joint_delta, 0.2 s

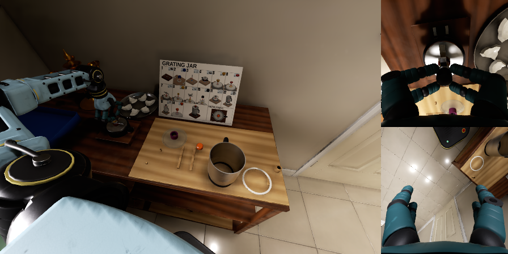R joints 155 60 -116 101 -53 115 161, 365 -298 480, 0 0 -100, 48 88 0, 112, tips 19 -66 131, 19 66 131, -19 66 131, -19 -66 131. L joints 64 96 -81 79 -84 73 -3, 344 625 113, 0 0 -100, 97 25 0, 15, tips 19 16 109, 19 -16 109, -19 -16 109, -19 16 109. Torso joints 707. Base. Head 33 49. Camera 118 44 624, 55 36 -75, 54 -84 0

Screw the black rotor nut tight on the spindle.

R500500500500500500500500i500500500m500500500r500500500 L552501454502493504861500t500501500i500500500m500500500r500500500 B500500500
